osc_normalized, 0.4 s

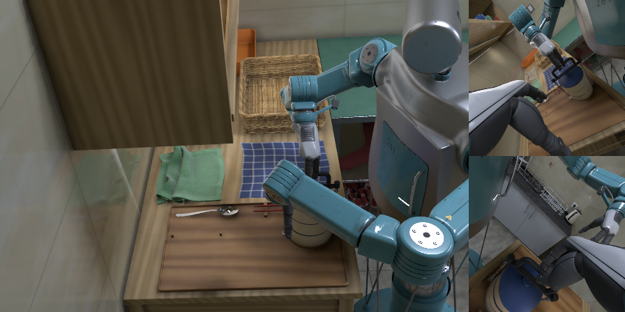R 320 -114 230, 1 0 -100, 34 94 0, 6, tips 16 35 125, 22 55 126, 4 56 126. L 460 37 273, 0 0 -100, 17 98 0, 96, tips 15 12 123, 21 -104 125, 4 -106 125. Base. Camera 805 916 1221, -21 -75 -63, -94 32 -7

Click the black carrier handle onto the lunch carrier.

[0.002, -0.001, -0.030, 0.000, 0.000, 0.000, 1.00, 0.000, 0.000, 0.000, 0.000, 0.000, 0.000, 0.000, 0.000, 0.000, 0.000, 0.000, 0.000, 0.000, 0.000, 0.000, -1.00, 0.000, 0.000, 0.000, 0.000, 0.000, 0.000, 0.000, 0.000, 0.000, 0.000, 0.000, 0.000]
